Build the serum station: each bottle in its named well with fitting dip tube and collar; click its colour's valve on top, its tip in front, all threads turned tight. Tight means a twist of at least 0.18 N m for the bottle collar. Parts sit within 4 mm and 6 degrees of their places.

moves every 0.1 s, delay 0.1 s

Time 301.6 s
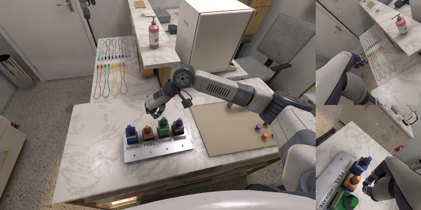C550 R502621337500600501402500480000t513539624i518549625m506543572r490540564l478540558e599581313 L454529367500600500519500402096t515512623i521394624m504394625r487393622l472396602e405525296

R512508502t501503499
R503511501
R500505501
Rt501504499
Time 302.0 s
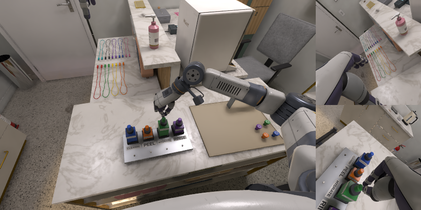C550 R509621338500600500402500480000t513539624i518549625m506543572r490540564l478540558e604580310 L454529367500600500519500402096t515512623i521394624m504394625r487393622l472396602e405525296

Rm500500499r500501499
hold
R501503500i500502500
R501509500499500500500
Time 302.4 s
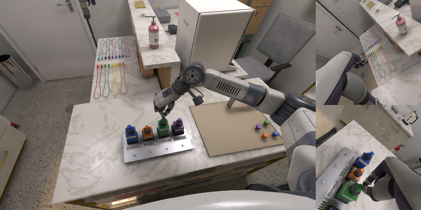C550 R509621338500600501402500480000t513539624i518549625m506544572r490541564l478540558e604580310 L454529367500600500519500402096t515512623i521394624m504394625r487393622l472396602e405525296

R501515500t501503499
R501516500
R501515501
R503518502t502509497i501493497m500500499e501503498
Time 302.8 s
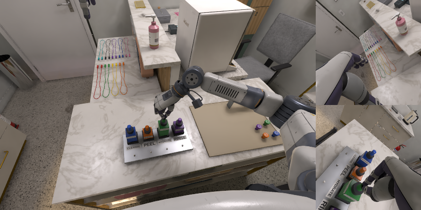C550 R509626339499600500402499480000t513539624i518550625m506543571r490541564l478540558e604582309 L454529367500600500519500402096t515512623i521394624m504394625r487393622l472396602e405525297

Rm500500498r500500498l501500499
R503509501t502510498i501493497l500500498
R502499500t502511498
R501491500i500492497m500500499
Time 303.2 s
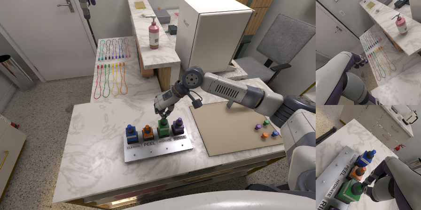C550 R509625339499600500402500480000t513539624i519549625m506544570r490541562l479540556e604582310 L454529367500600500519500402096t515512623i521394624m504394625r487393622l472396602e405525297

R500487499r500500499
R500489498t502503499i498504501m500500501r500500501l501500501
Rm500500503r500500503l501500502
Rm500500504l501500503
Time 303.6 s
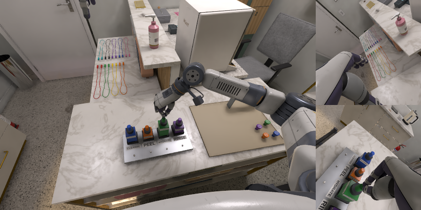C550 R509622338500600500402500480000t512539625i518549625m506543570r490541562l479540556e604580310 L454529367500600500519500402096t515512623i521394624m504394625r487393622l472396602e405525297

Rt503505499i499500500r500500503
Rt503507499i500498500
Rt503510498i501495498r500499500
Rt503515495i502488495m500500497r500500497l500500497
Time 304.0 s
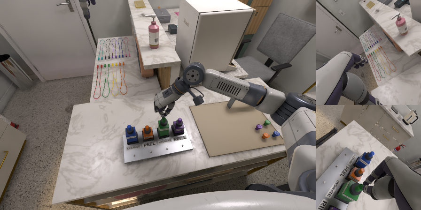C550 R509622338500600500402500480000t513540625i517551625m506543573r490541565l479540559e604580309 L454529367500600500519500402096t515512623i521394624m504394625r487393622l472396602e405525296

R503497500t502506498i501496499
R510493502m500500497r500500497
R520494505t503504498m500500497r500500497l500501498
R531502507i501496499r499501498
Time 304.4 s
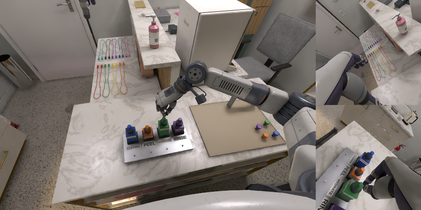C550 R513620339500600500402500480000t513541624i517551626m506544569r491540561l479540556e607578308 L454529367500600500519500402096t515512623i521394624m504394625r487393622l472396602e405525296

R538511507m500500499
R539516507
R530518506
R516519504
